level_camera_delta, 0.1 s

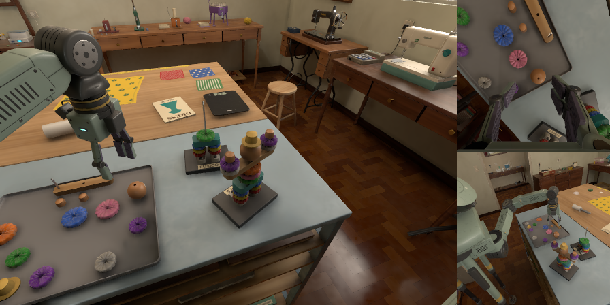R -264 345 377, -3 100 1, 21 -1 98, 66. Base. Camera 1338, 0 64 77, 100 0 0

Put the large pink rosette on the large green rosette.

R468539475498500498500 B500500500
